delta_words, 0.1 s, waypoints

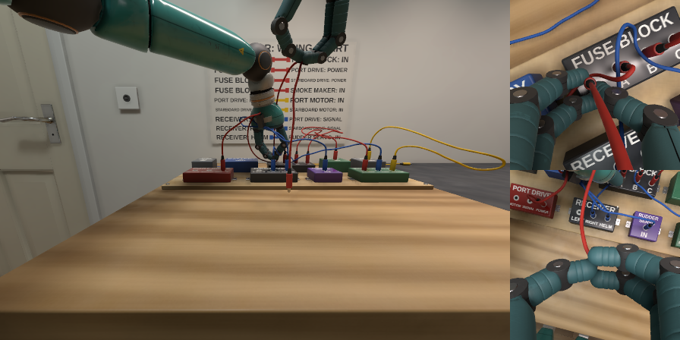R 77 -112 318, -14 90 41, 96 2 28, 0, tips 0 -7 129, 12 3 130, -12 3 131. L 56 66 493, 23 91 33, 88 -5 -48, 0, tips 0 4 143, 12 -14 147, -12 0 143. Base. Head 0 13. Camera 124, 0 22 98, 100 0 0

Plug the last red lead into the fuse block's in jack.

R right 1 away 2 ccw 1t500504497i500498498m500496498 L left 1 down 3 tipnear 1 cw 1t500479487i500523489m500512494 B500500500 E498499
